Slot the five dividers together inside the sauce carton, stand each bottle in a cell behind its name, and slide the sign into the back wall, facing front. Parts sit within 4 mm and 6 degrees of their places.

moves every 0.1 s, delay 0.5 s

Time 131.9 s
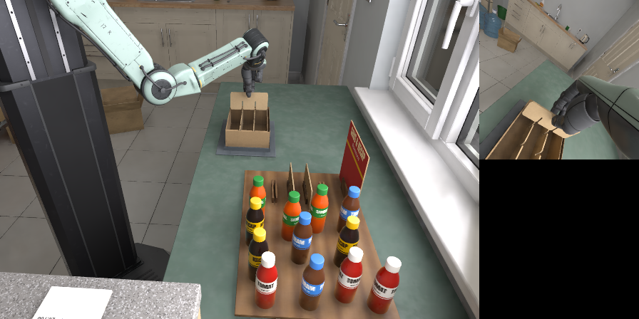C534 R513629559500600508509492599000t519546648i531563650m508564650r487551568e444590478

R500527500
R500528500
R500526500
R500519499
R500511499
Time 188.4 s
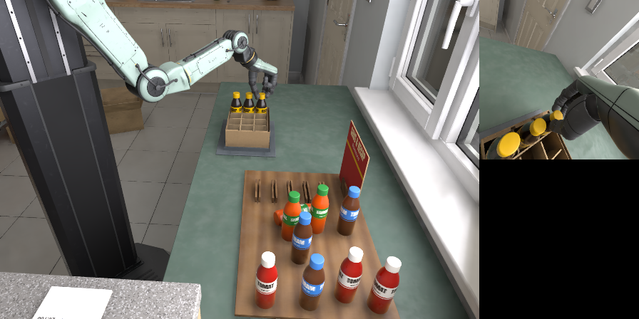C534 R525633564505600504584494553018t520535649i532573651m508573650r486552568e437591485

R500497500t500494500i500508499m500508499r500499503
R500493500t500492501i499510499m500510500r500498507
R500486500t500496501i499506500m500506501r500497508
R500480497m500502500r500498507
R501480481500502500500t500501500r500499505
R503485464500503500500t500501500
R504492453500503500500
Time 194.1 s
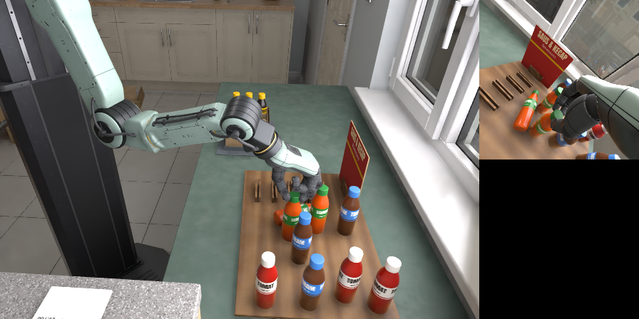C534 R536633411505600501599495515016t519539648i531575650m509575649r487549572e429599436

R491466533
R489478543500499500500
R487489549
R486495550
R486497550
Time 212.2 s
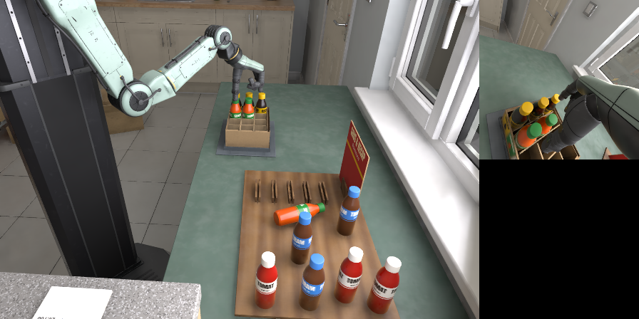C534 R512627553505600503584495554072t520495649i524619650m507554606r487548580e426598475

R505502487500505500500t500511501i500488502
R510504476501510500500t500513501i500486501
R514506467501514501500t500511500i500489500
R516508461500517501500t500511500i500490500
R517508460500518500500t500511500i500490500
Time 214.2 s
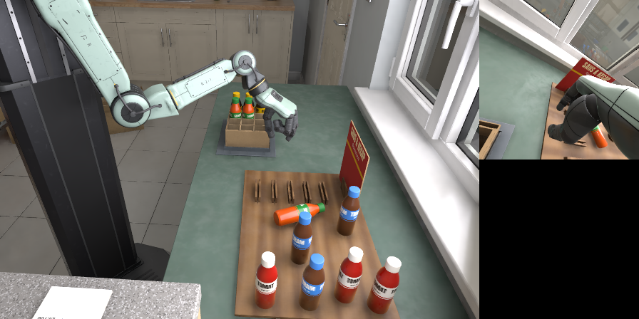C534 R539639488502600501592498460019t520529648i520582650m508552589r487548580e430599463

R518507459499518501500
R517507460499518501500
R517507460499517500500
R518507459500517500500
R518507459500518500500
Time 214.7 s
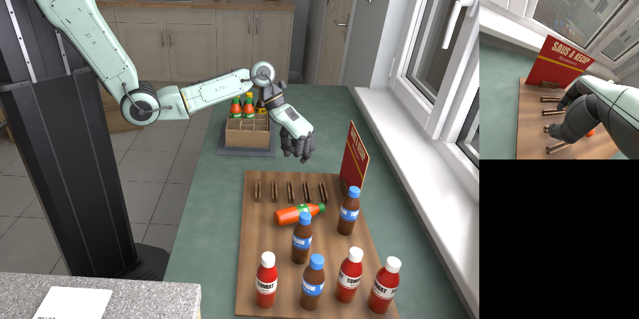C534 R548643464502600500572499431021t520528649i520584650m508552590r487548580e439596460

R515508463499516500500
R511513474499511500500
R506515486500507500500
R502508495
hold
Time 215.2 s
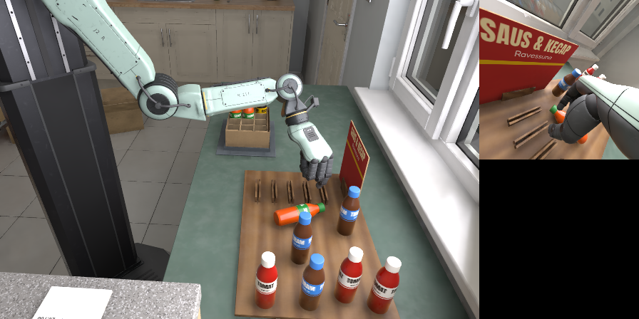C534 R558648441500600501545500411021t520528649i520584650m508552590r487548580e454589457

hold
hold
R500508501
R501515501
R501516500
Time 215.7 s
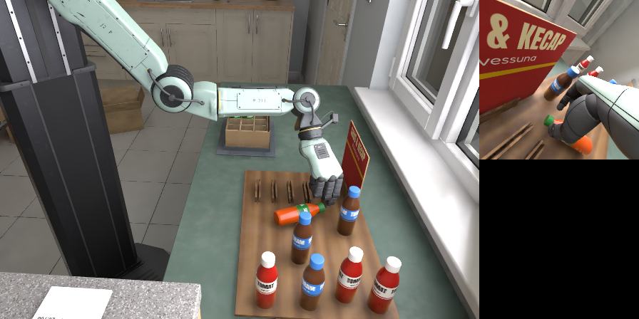C534 R561653433500600500534500406021t520528649i520584650m508552590r487548580e461584455

R500515500
R499513500499500499500
R500510500
R500505500
R500501500
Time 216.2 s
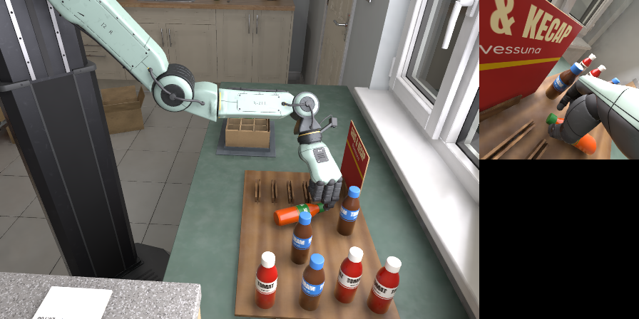C534 R561657434500600500534500406021t520528649i520584650m508552590r487548580e462583455

hold
hold
Rt500504500i500497500
Rt500505500i501495500
Rt500505500
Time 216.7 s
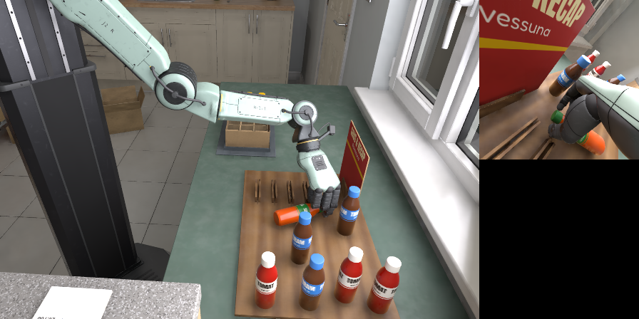C534 R561662434501600499534499406021t520528649i520584650m508552590r487548580e463582455

Rt500504500i501495500
Rt500504500i500496500
Rt500504500i500495500
Rt499500500i500499500
Rt500503499i500496499m500500499r500500499
Rt500506498i501494498m500500496r500500496
hold
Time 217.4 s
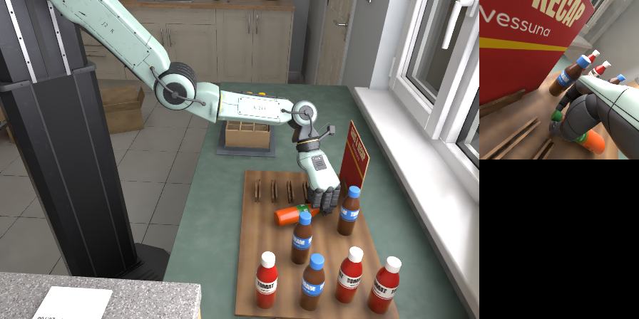C534 R561662434501600499534499406012t520534649i521579650m508552589r487548580e463582455

Rt500507499i501494499m500500496r500500496
Rm500500496r500500497
R499495500m500500496r500500497
R497487499m500500496r500500497
R495480498
R491477497i501493498m500500497r500501497
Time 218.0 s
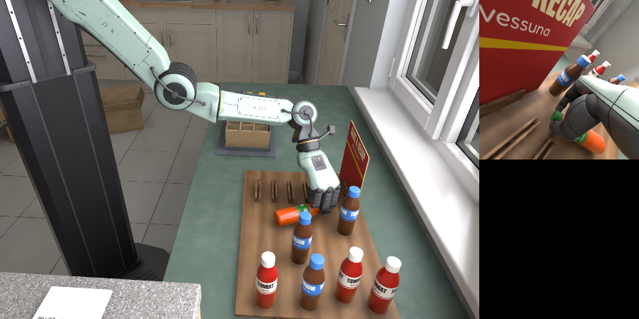C534 R561662434501600499534499406010t520535648i521576650m508552586r487548577e463582455

R489475496
R487476495
R485477494m500501499r500502499
R483479493
R482481493
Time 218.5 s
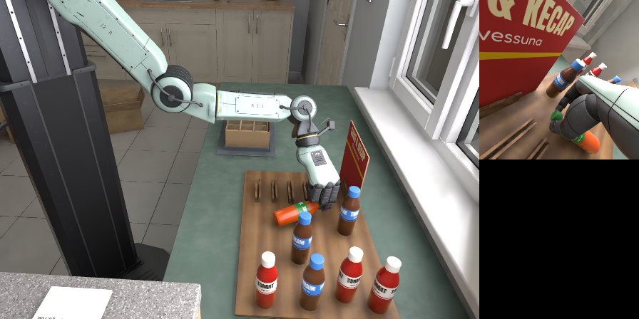C534 R559656433501600499534499406010t520535649i521577650m508553580r487548572e458586454

R480483492
R479484492
R477487492
R478490492
R479492492
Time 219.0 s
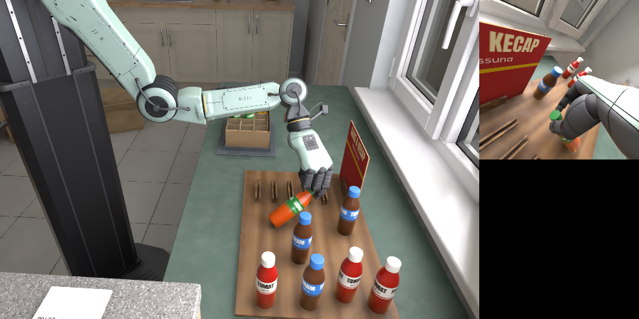C534 R552644431501600499534499406010t519535649i521576650m508553578r487551569e451591453

R482494493
R485496494t501506498i500495499
R486498494i500496499
R486499495t501505499m500500502r500499501
R486500495r500499502
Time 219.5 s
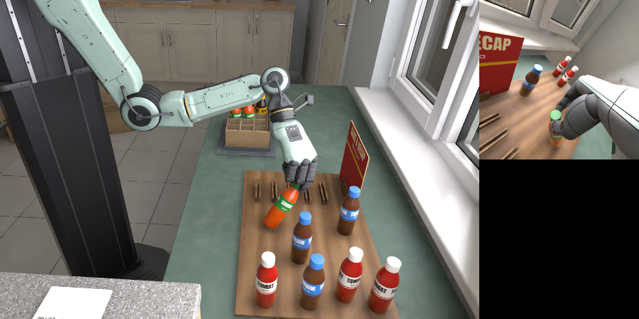C534 R539635426501600500534499406010t519535649i521576650m508553578r487551569e439597451

R486501495t501506499i501495499
R486502495i501494499m500500499r500501500
R487503495
R491502496r500500499
R496502499r500500499
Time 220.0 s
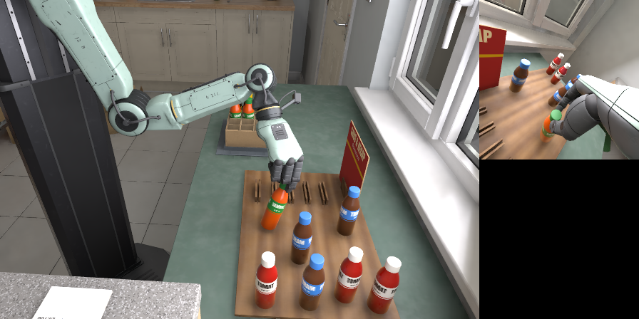C534 R530633423501600499534499406010t520535649i521576650m508553579r487550570e432600450

R499502500
hold
hold
Rt500503499i500497499
R501501501t501500500i500499500
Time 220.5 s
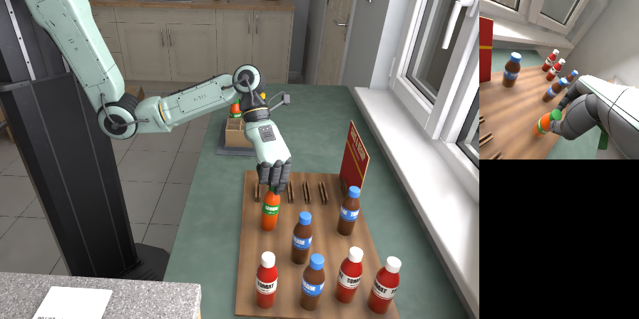C534 R524633421501600499534499406010t520536649i521576650m508553578r487551570e427601450

R501500501t500499500i500501500
hold
Rt500499500i500501500
Rt500499500i500501500
R500498500t500495500i499506500m500500501r500500501
R500496500t500494500i499506500m500501504r500498505
R500496500m500501505r500498507
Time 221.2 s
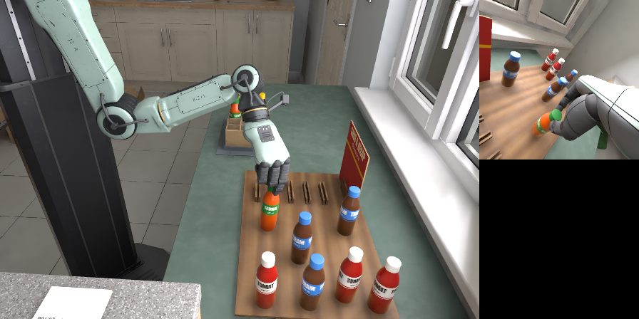C534 R524633421501600499534499406012t520534649i521577650m508553578r487551569e427601450

Rt500498500m500501505r500499506
Rm500498505r500499505
Rm500498505
Rm500499504
Ri500501500m499501502r500500501
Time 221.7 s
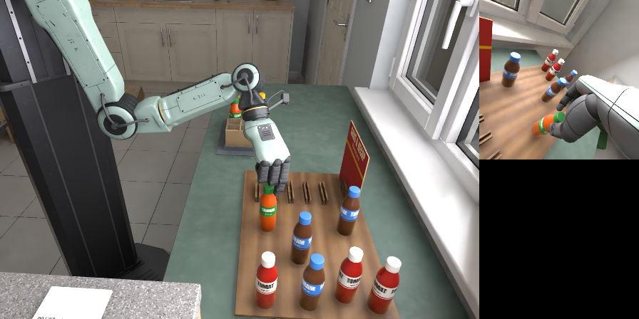C534 R524632421501600499534499406020t520529649i520584650m508554581r487550573e427601450

Rt500494501i501508501m499501508
Rt499481502i502519502m498507529
Rt500468501i505528501m498536553
Rt501470499i508529498m502563550
Rt501478497i506515498m504561529
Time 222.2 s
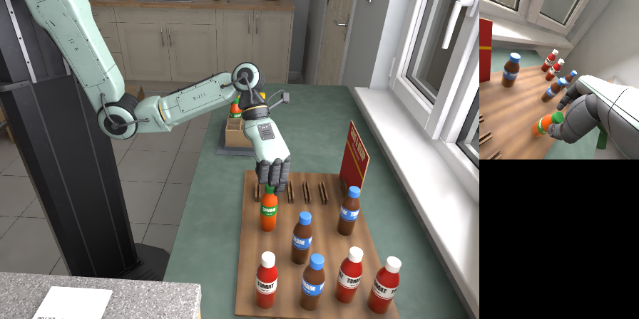C534 R524632421501600499534499406021t520528649i520584650m508552588r487548579e427601450

Rt500490497i505510497m500534506
Rm500516500
hold
hold
hold
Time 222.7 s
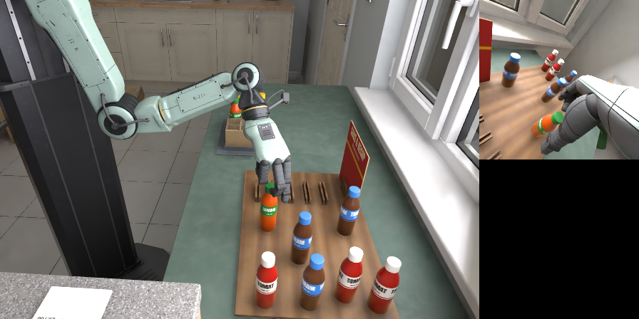C534 R524632421501600499534499406096t520494649i528619651m508600648r487548580e427601450

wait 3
R500497500500495500500t500504501i500503499
R499493499500490500500t500509501i500499499m500496499
R498490499499487499500t500512501i500496499m500493500
R498489499498484499500t500512501i500494499m500490500
R497488500499482499500t500511500i500494498m500490500
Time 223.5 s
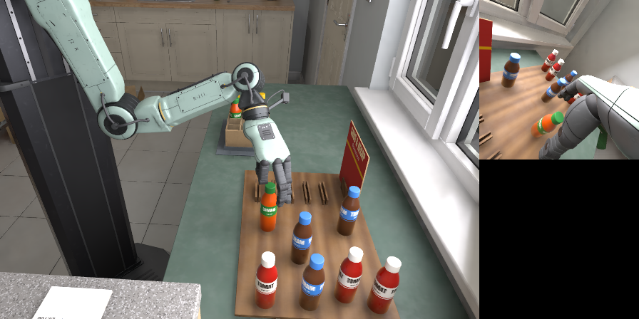C534 R524632421501600499534499406115t520487647i531620651m508625650r487548580e427601450

R498488500499482499500t500511500i500494499m500489500
R498488499499483499500t500511500i500492500m500490500
R498490499499484499500t500511500i500491500m500489500
R498499499499488499500t500511500i500490500m500489500
R499507500499492499500t500510500i500489500m500489500
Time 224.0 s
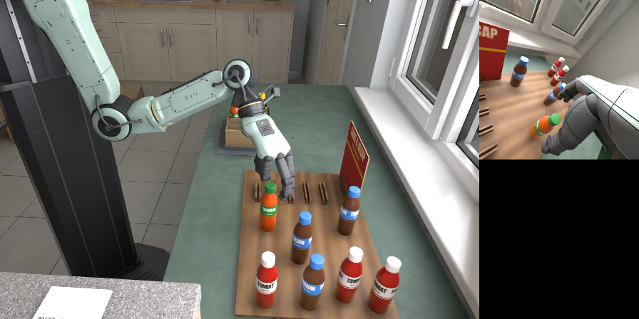C534 R523628420501600498552497415097t520500649i530614651m508618650r487548580e423602449

R499507500t500508500i500489500m500489500
Rt500508500i500489500m500489500
Rt500507500i500489500m500490500
Rt500500499i500499500m500499500
Rt500504499i500497499m500498499r500500497
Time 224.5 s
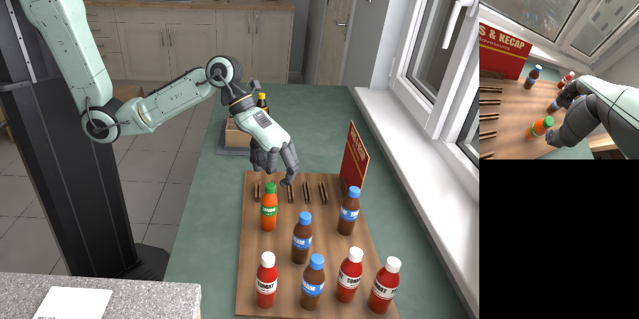C534 R522623420504600497576495435065t520517649i530601650m508601650r487548580e417603448

Rt500501500i500497500m500498500r500500501
Rt500499500i500499500m500499500r500500501
Rt500503500i500498500m500497500r500500499
Rt500499500i501500500m500501500r500501500
Rt500503500i500498500m500499500r500500499
